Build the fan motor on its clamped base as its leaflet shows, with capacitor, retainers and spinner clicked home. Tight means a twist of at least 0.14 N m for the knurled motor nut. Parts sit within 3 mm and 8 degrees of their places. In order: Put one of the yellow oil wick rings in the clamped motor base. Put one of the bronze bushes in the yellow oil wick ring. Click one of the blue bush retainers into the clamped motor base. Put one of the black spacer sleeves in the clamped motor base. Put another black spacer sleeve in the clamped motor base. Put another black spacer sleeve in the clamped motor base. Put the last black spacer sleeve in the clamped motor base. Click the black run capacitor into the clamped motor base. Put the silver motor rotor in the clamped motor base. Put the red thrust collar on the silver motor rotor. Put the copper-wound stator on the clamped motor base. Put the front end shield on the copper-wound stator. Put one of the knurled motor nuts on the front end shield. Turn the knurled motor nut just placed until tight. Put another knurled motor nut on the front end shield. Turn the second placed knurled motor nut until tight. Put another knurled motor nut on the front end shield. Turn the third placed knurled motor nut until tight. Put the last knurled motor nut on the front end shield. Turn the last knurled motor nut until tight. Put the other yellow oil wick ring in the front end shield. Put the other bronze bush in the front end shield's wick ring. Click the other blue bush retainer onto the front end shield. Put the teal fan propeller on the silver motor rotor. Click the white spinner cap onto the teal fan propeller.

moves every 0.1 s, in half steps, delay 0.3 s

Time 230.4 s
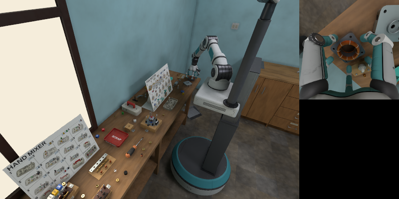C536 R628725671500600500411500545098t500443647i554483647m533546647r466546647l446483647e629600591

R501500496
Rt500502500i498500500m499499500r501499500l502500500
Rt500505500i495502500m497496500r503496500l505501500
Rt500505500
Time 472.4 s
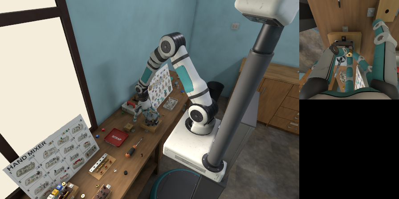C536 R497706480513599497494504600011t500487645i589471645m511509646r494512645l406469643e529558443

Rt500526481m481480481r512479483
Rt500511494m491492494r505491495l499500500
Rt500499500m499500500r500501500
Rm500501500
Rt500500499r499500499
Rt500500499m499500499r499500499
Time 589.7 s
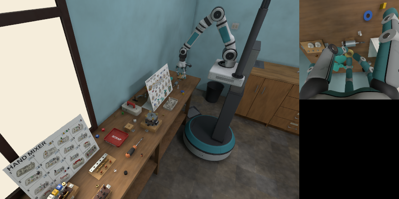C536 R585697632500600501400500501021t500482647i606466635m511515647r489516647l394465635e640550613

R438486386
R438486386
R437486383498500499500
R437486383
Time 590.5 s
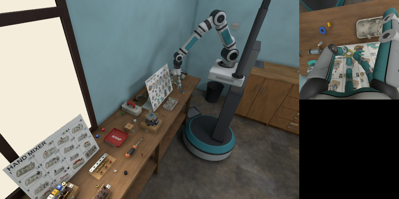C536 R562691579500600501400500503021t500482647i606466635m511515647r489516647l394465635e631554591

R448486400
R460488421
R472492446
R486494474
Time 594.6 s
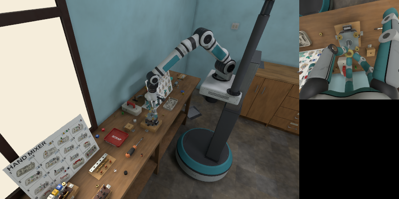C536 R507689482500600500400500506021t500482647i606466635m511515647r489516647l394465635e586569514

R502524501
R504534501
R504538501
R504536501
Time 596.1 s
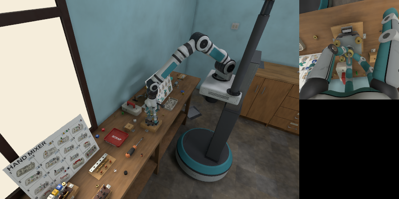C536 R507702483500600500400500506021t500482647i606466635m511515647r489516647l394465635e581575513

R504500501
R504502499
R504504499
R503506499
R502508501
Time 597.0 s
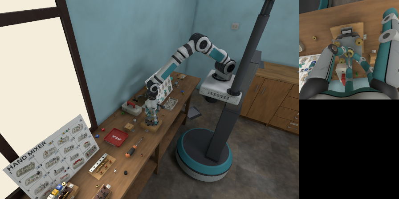C536 R508705482500600500400500506021t500482647i606466635m512515647r489516647l394465635e581576512

R503498499
hold
R505500498
hold
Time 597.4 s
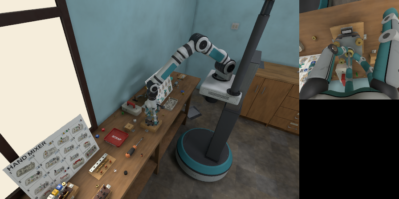C536 R507705482500600500400500506021t500482647i606466635m512515647r489516647l394465635e580576512

R506498502
R505498504
R502498505
R501498504
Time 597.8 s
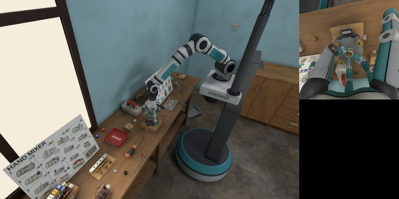C536 R508705482500600500400500506021t500482647i606466635m511515646r489516647l394465635e580576512

R499498502
hold
R502498501
R503498499
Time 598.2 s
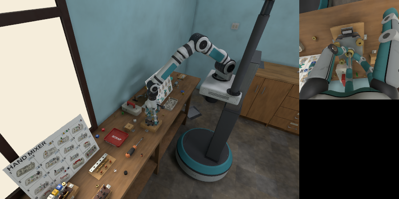C536 R508705483500600500400500506021t500482647i606466635m512515647r489516646l394465635e580576512

hold
hold
hold
Rt500502499m499499500r500499500
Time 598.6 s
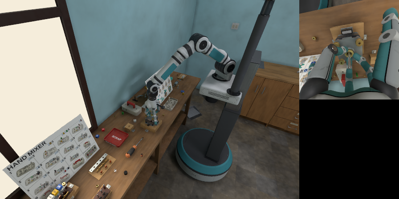C536 R508705482500600500400500506021t500482647i606466635m512515647r489516646l394465635e580576512

Rt500499500m500499500r501500500
Rm500501500r500501500
Rt500499500m501501500r500501500
Rt500499500r499501500
Rt500499500m501502500r499502500
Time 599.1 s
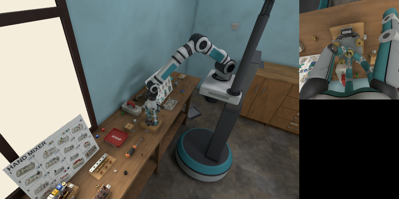C536 R508705482500600500400500506023t500481647i606466635m512515647r489516647l394465635e580576512

Rt500495500m503504500r497504500
Rt500495500i504499497m502504500r497503500l497499497
Ri505498496l495499496
Ri505498495l495499496
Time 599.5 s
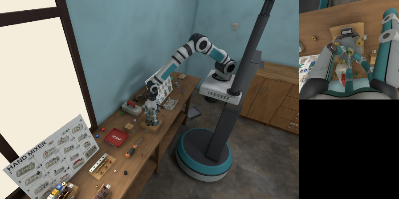C536 R508705482500600500400500506026t500480647i606466635m513517647r488518647l394465635e580576512

R504492501i504499497l496499497
R504482501
R502474501
R502472501l499500499
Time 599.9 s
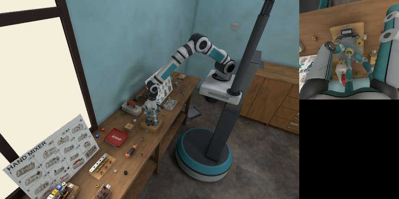C536 R508705482500600500400500506034t500475647i610464631m515520647r485520647l389464631e580576512

R504478501
hold
R502496501
hold
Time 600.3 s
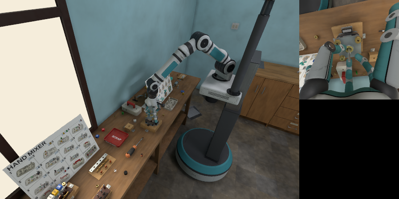C536 R508700482500600500400500506034t500475647i613464629m515520647r485520647l388464629e582574513

hold
R502482501
R502464501
R504456501
R506458502t500502500m498498500r501498500
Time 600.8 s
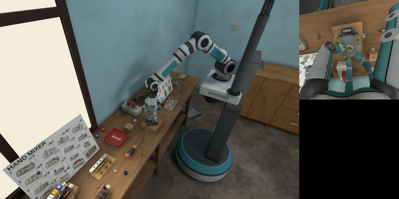C536 R508700482500600500400500506034t500475647i613464629m515520647r485520647l387464629e582573513

R506458506t500505500m497496500r503496500
R509460511t500503499i499500501m498498499r502498499l502500502
R512462521t500502500i500500499m499499500r501499500l500499500
R519468532t500501500m499499500r500499500l500499500
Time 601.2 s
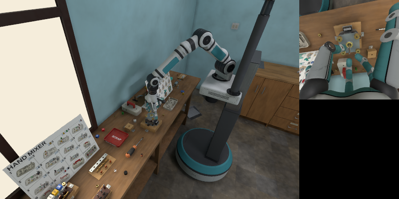C536 R508691483500600500400500506033t500476647i613464629m515520647r485520647l387464629e585569514

R529482550t500503499i499500501m499498499r501498499l502501502
R542494569t500501500i502499498m499499500r501499500l500501500
R552504590t500502499m499498499r501499499
R559510605i501500499l502501501
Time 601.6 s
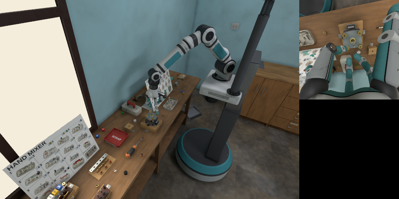C536 R510684487500600500400500506027t500479647i611464631m513518647r487518647l387463629e590564518

R563514613t500501500i502499498m500499500r500500501l499499499
R565516613t500499501i503499497m500500501r500500501l499499499
R565516613
R565514613
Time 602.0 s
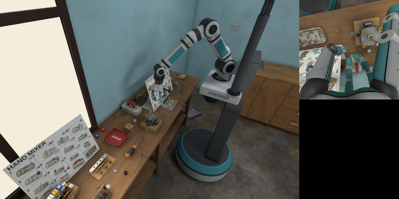C536 R521685506500600499400500506022t500481646i610464631m511516646r488516646l388464630e597556526

R566514616
R564516615
R564516615
R565516613
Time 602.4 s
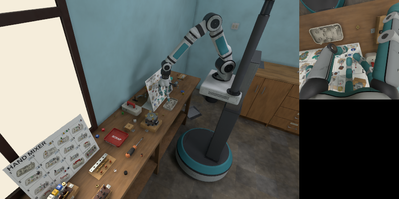C536 R535688531500600499400500506023t500481647i611464631m512516647r488516647l388463629e604550537

R565514613503494499500
R564516615503488499500
R564516615501484498500
R564516615501480498500
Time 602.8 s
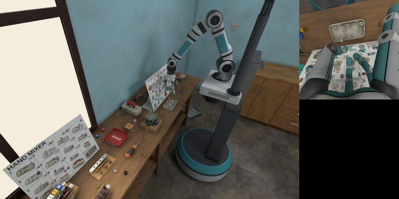C536 R549692557500600499400500506023t500481647i611464631m512516647r488516647l387463629e609547547

R564516615503476499500
R563516617501474498500
R561516616501474498500
R561516616501474498500
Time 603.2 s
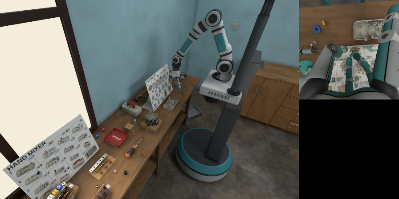C536 R563696582500600498400500493023t500481647i611464631m512516647r488516647l387463629e612548558

R561514616501472498500
R558516619501470498500
R546516624501468498500
R532516627501468498500
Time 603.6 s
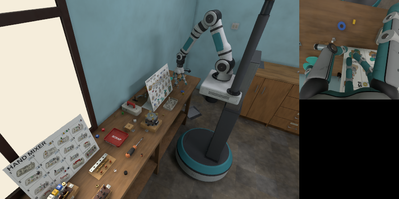C536 R577700608501600498404501474023t500481647i611464631m512516647r488516647l387463629e615551572

R517516629501470498500
R508514632501472498500
R503514632501472498500
R501516632501472498500
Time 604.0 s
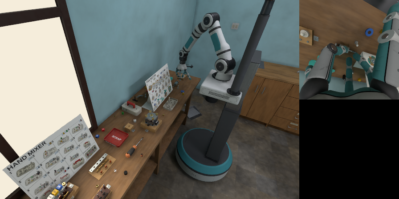C536 R588704635502600497413501452023t500481647i611464631m512516647r488516647l387463629e618558587

R501516632501474498500
R502514630500478500500
R502512623500480500500
R502512611500482500500
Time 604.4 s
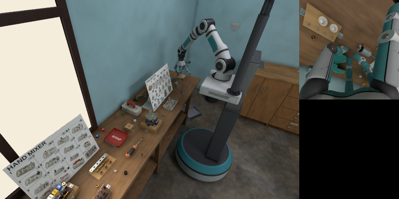C536 R589708664504600497425501434023t500481647i611464631m512516647r488516647l387463629e618572602

R500510587502488501500
R501506559503492499500
R500500530
hold
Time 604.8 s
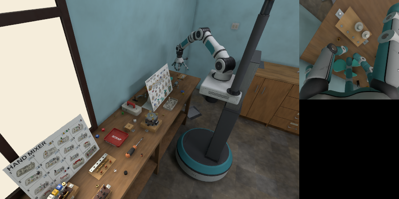C536 R590711691505600495437500423023t500481647i611464631m512516647r488516647l387463629e618592615

hold
R499498497
hold
R501502498
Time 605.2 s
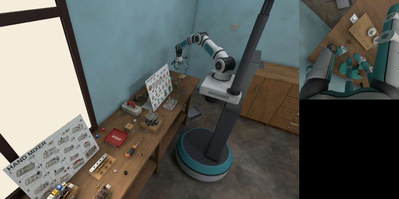C536 R590712700506600496440501420023t500481647i611464631m512516647r488516647l387463629e618600619

R501518496
R503536497
R503548497
R504552495
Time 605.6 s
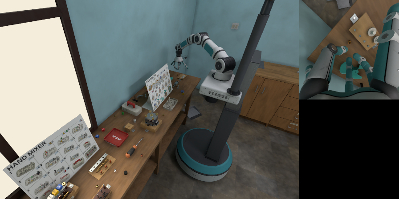C536 R590712700506600497439501420023t500481647i611464631m512516647r488516647l387463629e618600619

R504546495
R503536497
R503528497
R503522497
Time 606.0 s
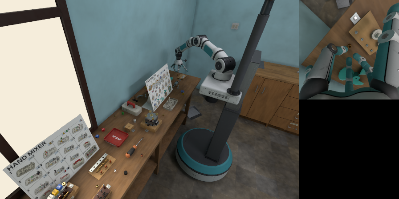C536 R591723700506600496439501420023t500481647i611464631m512516647r488516647l387463629e618607620

R501516496
R501512498
R501506498
hold
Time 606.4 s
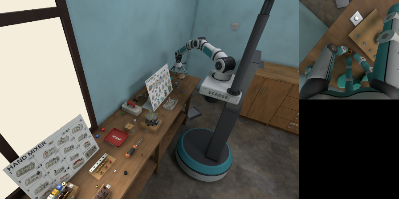C536 R591730699506600496439501420023t500481647i611464631m512516647r488516647l387463629e618612621

hold
Rt500504500m497497500r502497500
Rt500505500m496495500r503496500
Rt500505500r503496500
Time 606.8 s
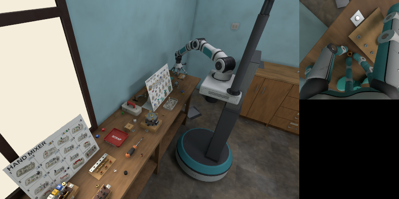C536 R591732699506600497439501420023t500481647i611464631m512516647r488516647l387463629e618613622

Rt500505500m496495500r503495500
Rt500505500m496495500r503495500
Rt500500499m499499499r503495500
Rt500503498i501500499m498496497r502498498
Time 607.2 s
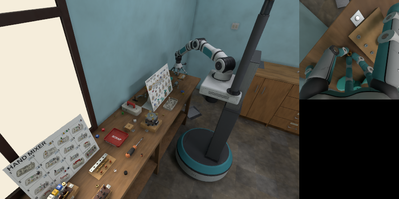C536 R591732699506600497439501420014t500486647i611464631m508512647r491513647l387463629e618613622

Rt500505497i499500500m497496497r502498497l504501503
Ri498501502l505502505
Rt500504498l505502504
Ri499500500l505502504
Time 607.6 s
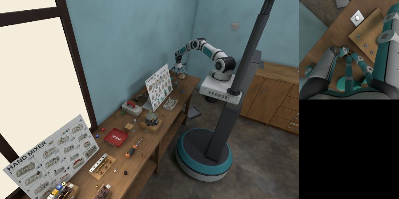C536 R591732699506600497439501420010t500486647i611464631m508510647r492510647l388463629e618613622

hold
Rm498496498l502501502
Ri497501502
hold
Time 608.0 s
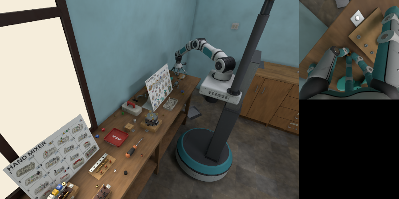C536 R591732699506600497439501420010t500487647i607465634m507510648r492511647l394466635e618613622

R499498496
hold
hold
hold
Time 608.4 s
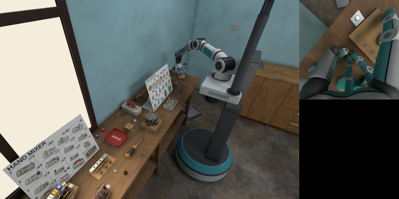C536 R591732699506600497439501420010t500487647i605466636m508510648r492511646l395466636e618613622

R501488496
R501480496
R501474498
R501470498
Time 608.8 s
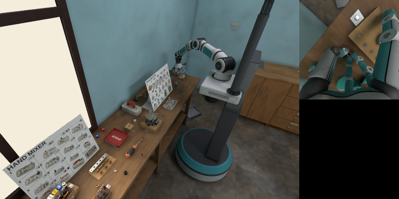C536 R591732699506600497439501420010t500487647i604466636m508510648r492511646l396466636e617613621

R501462498
R501454498
R501438498
R498422493
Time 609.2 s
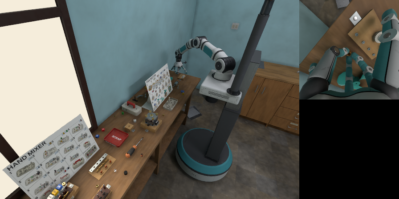C536 R591726699506600497439501420010t500487647i604466636m508510648r492511646l396466636e618609621

R495404477499498502500
R488394460499494502500
R480394436500492500500
R473402419498494499500
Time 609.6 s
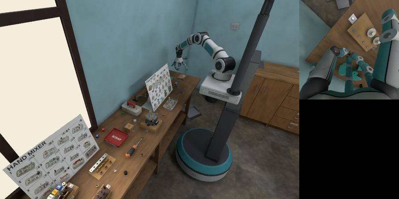C536 R591712698506600497440501420010t500487647i604466636m508510648r492511646l396466636e618599618

R470408409498494499500
R469410407498492499500t500504498i499500501m497497497r501498499l501500500
R469410407498492499500
R471412407498492499500
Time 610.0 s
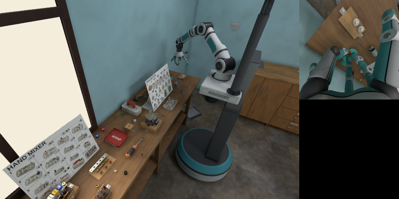C536 R585689684505600497444501417010t500487647i604466636m508510648r492511646l396466636e619577607

R471414407498490499500
R467416404498490499500
R466426397497490501500
R463436392497490501500
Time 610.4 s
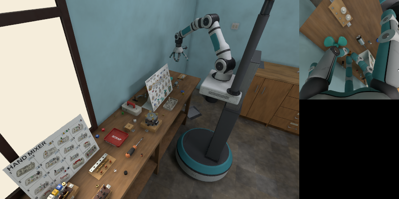C536 R578670663506600498449501414010t500487647i603466637m507510647r492510647l397466637e620559590

R463450388500490500500
R461466381500490500500
R459480378497490501500
R458490378497490501500
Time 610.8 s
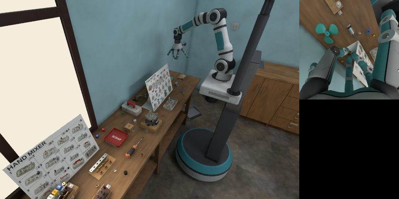C536 R570654640505600499456501410010t500487647i603466637m507510647r492510647l397466636e624548572

R458496378498490499500
R458498378498490499500
R458498378497490501500m498497499
R458500378497490501500
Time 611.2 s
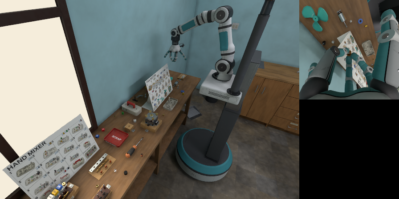C536 R561651613505600499463501407010t500487647i603466637m507510647r492510647l397466636e627542558

R459500378497490501500
R459500378497490501500
R458498378497490501500
R458498378499490502500
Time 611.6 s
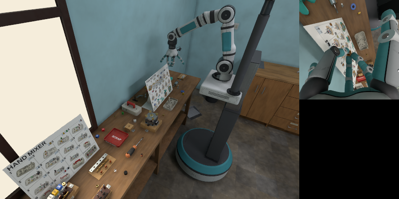C536 R551651586506600500471501404010t500487647i603466637m507511647r492511647l397466636e629541549

R458498378499490502500
R458498378497490501500
R458500378497490501500
R458502378497492501500
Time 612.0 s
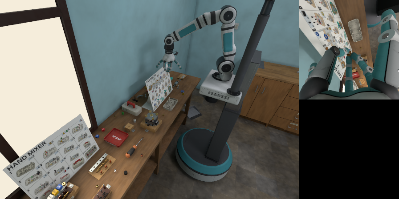C536 R541651559505600501478502402010t500487647i603466637m507511647r492511647l397466636e627541544

R460520383498492499500
R463544392498490499500
R471576414497492501500
R477602437497492501500
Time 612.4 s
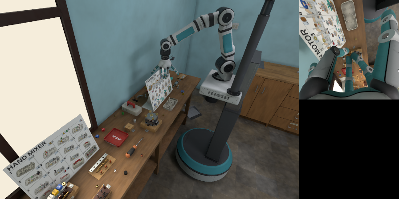C536 R531651532505600501485502401010t500487647i603466637m507511647r492511647l397466636e621542538

R484610454497494501500
R488604462499496502500
R491582471499496502500
R495558479
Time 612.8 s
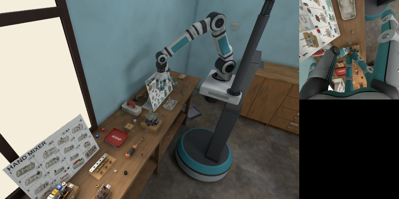C536 R525670514506600501492501400010t500487647i603466637m507511647r492511647l397466636e606549531

R499530491
R501508498
hold
hold
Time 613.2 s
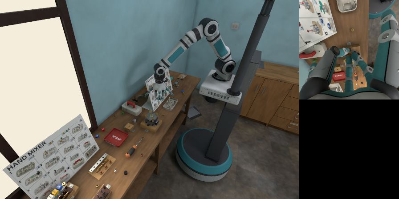C536 R523686508506600501494501400010t500487647i603466637m507511647r492511647l397466636e595557527

hold
hold
R503498503
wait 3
B500503500
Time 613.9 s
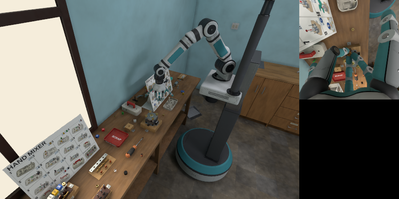C536 R523687508505600501494501400010t500487647i603466637m507511647r492511647l397466636e595557527

B500513500
B500526500
B500537500
B500544500
